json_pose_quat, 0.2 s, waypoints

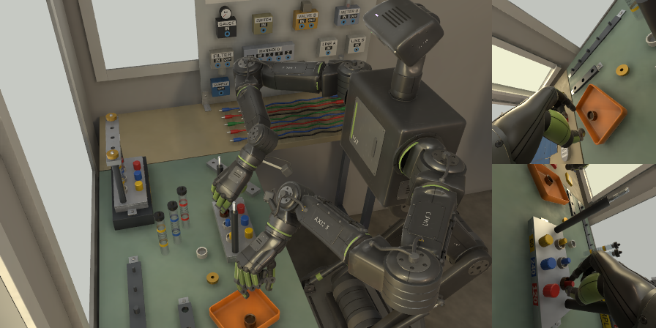R 461 -52 51, 27 -22 -94, 70 71 4, 2, tips 15 33 125, 16 57 126, 6 44 71, -10 40 63, -21 39 57. L 454 264 97, -2 35 -94, -99 -16 -4, 24, tips 15 -20 124, 15 -74 125, 6 -43 74, -9 -40 66, -22 -39 59. Base. Camera 625 874 959, -18 -76 -63, -97 24 0
{"right": {"position": [0.461, -0.052, 0.051], "rotation": [0.168, 0.375, 0.910, -0.049], "gripper": 0.002, "thumb": [0.015, 0.033, 0.125], "index": [0.016, 0.057, 0.126], "middle": [0.006, 0.044, 0.071], "ring": [-0.010, 0.040, 0.063], "little": [-0.021, 0.039, 0.057]}, "left": {"position": [0.454, 0.264, 0.097], "rotation": [0.127, -0.753, 0.635, 0.122], "gripper": 0.024, "thumb": [0.015, -0.020, 0.124], "index": [0.015, -0.074, 0.125], "middle": [0.006, -0.043, 0.074], "ring": [-0.009, -0.040, 0.066], "little": [-0.022, -0.039, 0.059]}, "base": [0.000, 0.000, 0.000]}

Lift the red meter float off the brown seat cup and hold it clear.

{"right": {"position": [0.461, -0.052, 0.059], "gripper": 0.000, "thumb": [0.016, 0.043, 0.122], "index": [0.018, 0.047, 0.123], "middle": [0.006, 0.044, 0.067], "ring": [-0.010, 0.040, 0.059], "little": [-0.021, 0.039, 0.054]}, "left": {"position": [0.454, 0.265, 0.098], "rotation": [0.126, -0.755, 0.631, 0.122], "thumb": [0.015, -0.019, 0.124], "index": [0.015, -0.073, 0.125], "middle": [0.006, -0.043, 0.073], "ring": [-0.010, -0.040, 0.065], "little": [-0.021, -0.039, 0.059]}, "base": [0.000, 0.000, -0.001]}
